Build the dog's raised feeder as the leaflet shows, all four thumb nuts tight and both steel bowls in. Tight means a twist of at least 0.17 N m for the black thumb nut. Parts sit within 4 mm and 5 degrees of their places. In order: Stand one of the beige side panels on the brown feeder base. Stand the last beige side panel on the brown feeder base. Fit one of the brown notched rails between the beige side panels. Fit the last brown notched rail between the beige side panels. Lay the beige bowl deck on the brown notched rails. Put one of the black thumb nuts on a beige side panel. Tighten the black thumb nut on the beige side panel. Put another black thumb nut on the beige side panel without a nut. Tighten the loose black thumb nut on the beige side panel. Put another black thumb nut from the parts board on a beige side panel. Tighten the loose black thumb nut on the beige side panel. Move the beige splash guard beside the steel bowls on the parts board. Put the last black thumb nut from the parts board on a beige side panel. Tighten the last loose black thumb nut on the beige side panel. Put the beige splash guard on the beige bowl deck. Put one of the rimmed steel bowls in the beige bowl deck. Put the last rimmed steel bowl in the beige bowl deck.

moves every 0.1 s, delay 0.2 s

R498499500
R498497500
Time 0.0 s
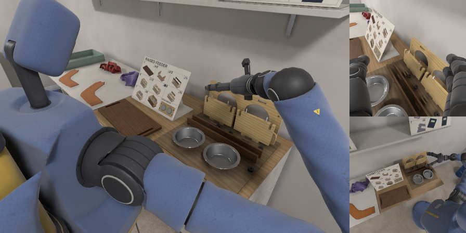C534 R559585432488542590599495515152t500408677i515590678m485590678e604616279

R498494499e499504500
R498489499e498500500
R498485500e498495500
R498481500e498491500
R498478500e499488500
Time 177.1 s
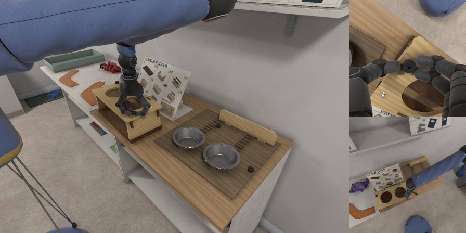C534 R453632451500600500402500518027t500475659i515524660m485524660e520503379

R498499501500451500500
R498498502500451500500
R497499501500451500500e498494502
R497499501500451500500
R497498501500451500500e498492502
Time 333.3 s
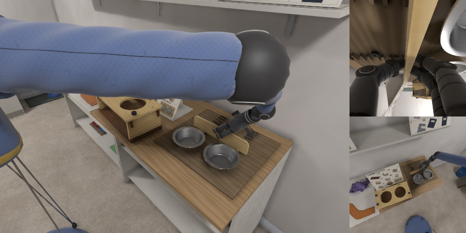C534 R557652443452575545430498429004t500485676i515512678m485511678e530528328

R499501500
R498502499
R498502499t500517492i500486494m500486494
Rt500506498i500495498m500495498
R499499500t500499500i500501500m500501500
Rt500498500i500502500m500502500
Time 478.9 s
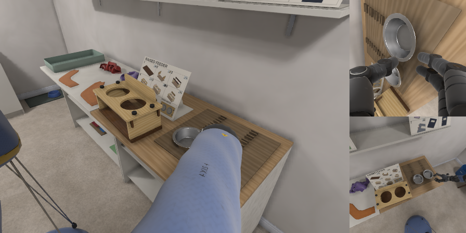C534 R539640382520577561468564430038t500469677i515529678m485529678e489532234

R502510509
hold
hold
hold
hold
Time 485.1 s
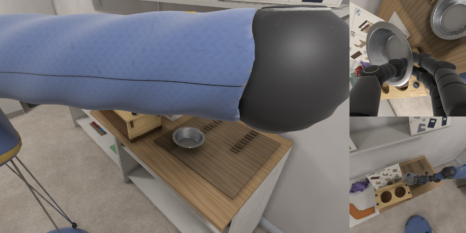C534 R485602448502581558503558419000t500490676i515509677m485509677e525517296

R454480542498488500500e504482563
R454482542498488500500e501483562
R454485542498487500500e497485563
R454488542497487499500i500481491e494487565
R453491544497486499500e491488566
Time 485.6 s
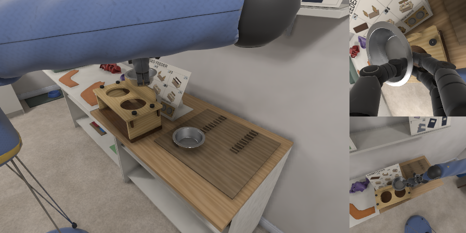C534 R461593470490584553522553418000t500490676i515509677m485509677e528505332

R453497544497484499500e488493565
R455508542497482499500e486498562
R459521538496479499500e484506560
R468531529496480499500e485514551
R480536519497484500500e490519535
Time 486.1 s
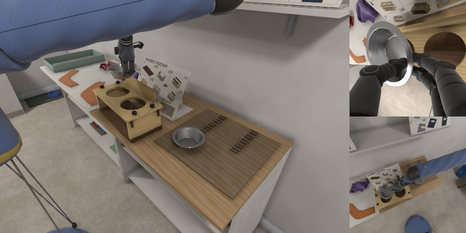C534 R437593493478588542546547425000t500490676i515509677m485509677e522499369

R489534510499490500500
R495529503500495500500
R498519499
R499508500
hold
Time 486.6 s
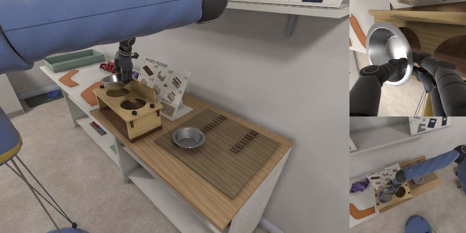C534 R429611500471590532562543434000t500490676i515509677m485509677e517506388

hold
hold
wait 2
R499498499
hold
R499499499
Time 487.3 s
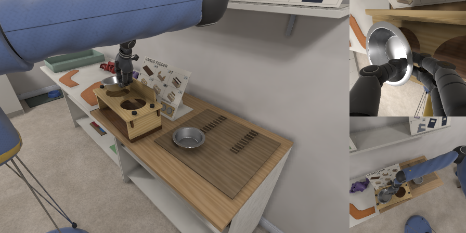C534 R429612500471590532562543434000t500490676i515509677m485509677e517508388

R499499499
Rt500521489i500480490
hold
hold
R499508500
R498517501499501499500
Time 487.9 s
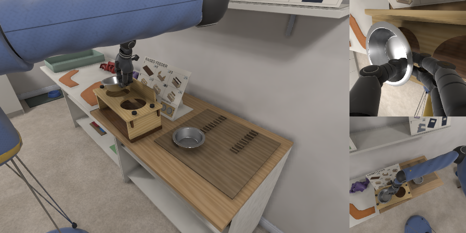C534 R430612500471590532562544434000t500490676i515509677m485509677e517508387

R498523502499502499500
R498523502499502498500
R498520500
R499513501e499507503
R499510500
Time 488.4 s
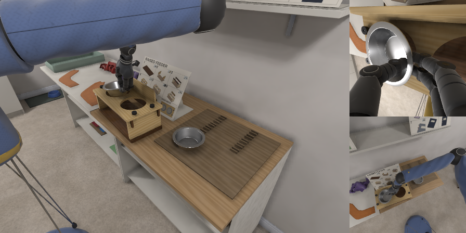C534 R430621501473591531561541432000t500490676i515509677m485509677e516513391

R498508500
hold
R499500500t500516493i500485493m500487495
R499499499t500506498i500495498m500496498
R499498498t500499500i500501500m500501500
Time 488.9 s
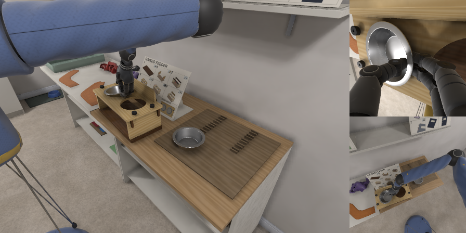C534 R430627501473591531561541432000t500490676i515509677m485509677e516516392

R500498498t500498500i500502500m500502500
R501498498t500500499i500499500m500499500
R501498498t500500499i500500499m500500499
R500498498t500497500i500503500m500503500
R500498498t500489500i500511500m500511500
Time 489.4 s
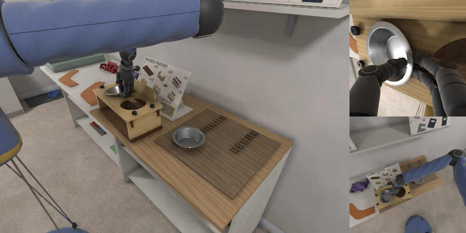C534 R430627500473591531561541432001t500488677i515511677m485511678e516516391

R501498497t500493500i500508501m500507501
R501498497t500491500i500513500m500509500
R500498498i500508500
Ri500504500m500506500
R499499499i500502501
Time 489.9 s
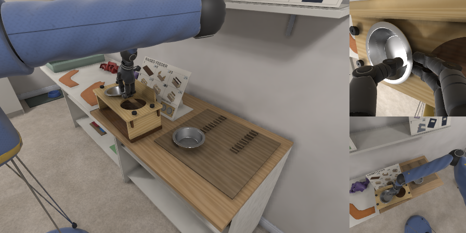C534 R431627499473591531561541432018t500479676i515520678m485519678e517515390

Rm500502501
hold
R499497499t500495500i500507501m500507501
R503487496500501500500i500509501m500509501
R508474490i500507501m500509501
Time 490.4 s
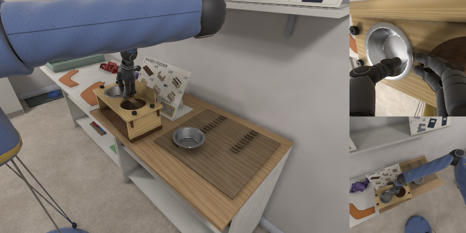C534 R432626499473591531561541432026t500475676i515524678m485523678e517515389

R519465478502504501500t500497500i500502500m500503500
R529465468503506502500i500499500m500499500e520487441
R538475459504508503500e522496426
R543487455504508503500e519505421
R545498454503508503500e515512420
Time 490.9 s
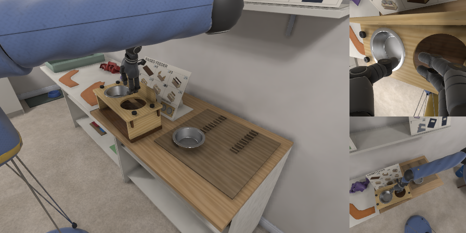C534 R442613489474589536555545430039t500469677i515530678m485531678e523509374

R544504454503507503500e510515419
R543509454503507502500e505516421
R543511454503506502500e500518422
R543514454503506502500e495517425
R544516454503506502500
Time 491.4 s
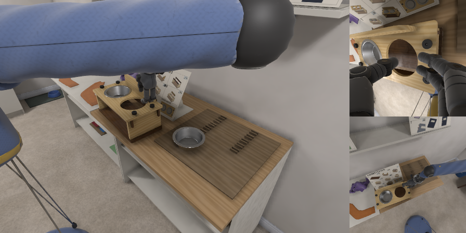C534 R466614465475585546543552426038t500469677i515530678m485529678e529514332

R543516456503506501500
R543518456502506501500
R543519456502507501500
R542520456502507501500
R542520455503507501500
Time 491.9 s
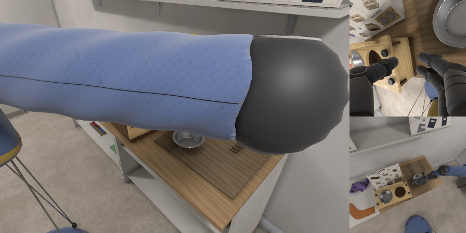C534 R490623441478582552533557425038t500469677i515530678m485529678e525523295

R542520455503507501500
R542520455503508501500
R542521458503509501500
R537524466503509501500
R529526477503509500500
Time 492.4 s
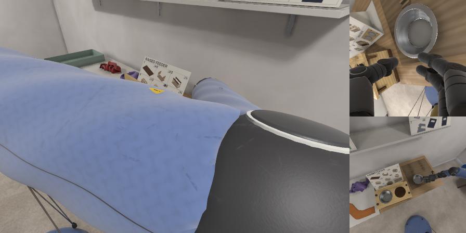C534 R513634417484579559521561424038t500469677i515530678m485529678e513527267

R515524495502506500500
R503519508
R497510510
hold
R498498500
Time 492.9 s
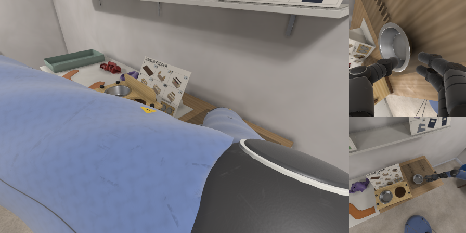C534 R524647412488577563513564424038t500469677i515530678m485529678e511529262

hold
hold
hold
hold
hold
